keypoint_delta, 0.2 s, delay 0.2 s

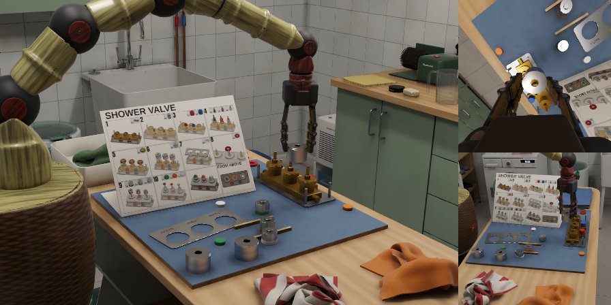R 196 570 1748, -1 100 -1, -100 -1 -8, 56. Base. Camera 755, 0 32 95, 100 -1 0

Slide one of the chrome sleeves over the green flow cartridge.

R533515508493499501511501502 B500500500
